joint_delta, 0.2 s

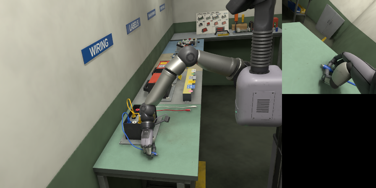R joints 120 -12 19 81 46 -39 -99, 470 111 853, -16 2 -99, 10 100 0, 1, tips 15 28 90, 16 46 91, 5 36 55, -9 34 50. Torso joints 745. Base. Camera 236 927 1523, 27 -87 -40, -96 -24 -12

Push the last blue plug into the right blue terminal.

R505501501505500500501499t503517490i503483489m500500498r500501498 B500500500
